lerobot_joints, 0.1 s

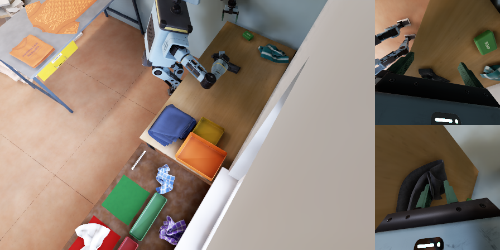R joints 85 56 -86 111 98 -40 46, 438 -131 49, 6 70 -71, 7 70 71, 31. L joints 112 30 -86 76 101 -87 -67, 574 149 181, -9 -23 -97, 93 -38 0, 110. Torso joints 437. Base. Camera -30 -1452 1725, 4 39 -92, 99 -17 -3
{"right_j1.pos": 84.9, "right_j2.pos": 56.1, "right_j3.pos": -86.2, "right_j4.pos": 111.3, "right_j5.pos": 98.4, "right_j6.pos": -40.3, "right_j7.pos": 45.8, "right_grip.pos": 29, "left_j1.pos": 112.0, "left_j2.pos": 30.4, "left_j3.pos": -86.1, "left_j4.pos": 76.1, "left_j5.pos": 101.2, "left_j6.pos": -87.2, "left_j7.pos": -66.7, "left_grip.pos": 100, "t1.pos": 436.8, "forward.pos": 0.0, "left.pos": 0.0, "turn_left.pos": 0.0}

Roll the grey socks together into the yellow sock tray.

{"right_j1.pos": 92.4, "right_j2.pos": 54.5, "right_j3.pos": -88.9, "right_j4.pos": 114.5, "right_j5.pos": 91.1, "right_j6.pos": -48.2, "right_j7.pos": 58.4, "right_grip.pos": 33, "left_j1.pos": 112.1, "left_j2.pos": 30.4, "left_j3.pos": -86.1, "left_j4.pos": 76.1, "left_j5.pos": 101.2, "left_j6.pos": -87.2, "left_j7.pos": -66.6, "left_grip.pos": 100, "t1.pos": 436.7, "forward.pos": 0.0, "left.pos": 0.0, "turn_left.pos": 0.0}
